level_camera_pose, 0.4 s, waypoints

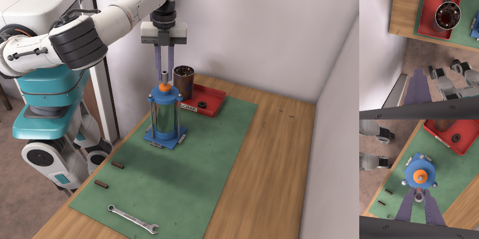R -37 441 727, 0 100 -1, 100 0 1, 23. L -104 435 1140, 0 100 0, -9 0 -100, 0. Base. Camera 737, 2 65 76, 100 -2 0
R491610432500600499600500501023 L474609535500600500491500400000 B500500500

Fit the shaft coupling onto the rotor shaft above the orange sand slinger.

R490609435500600500600500505001
